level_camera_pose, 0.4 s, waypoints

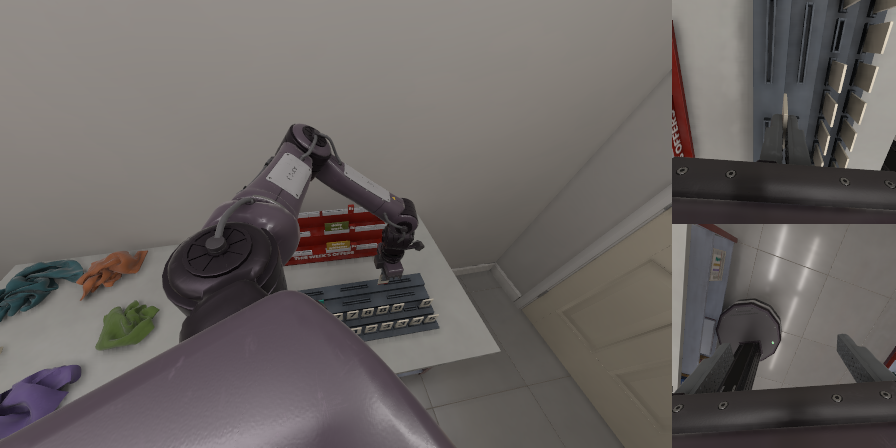R 461 394 -162, 0 100 0, 55 0 -84, 110. L 165 681 398, 0 100 0, 15 0 -99, 3. Base. Head 57 46. Camera 837, 0 73 69, 100 0 0
R615599209500600500555500416110 L541670349500600500515500401003 B500500500 E500500

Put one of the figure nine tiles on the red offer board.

R615598209500600500555500416110 L509671369500600500514500401000
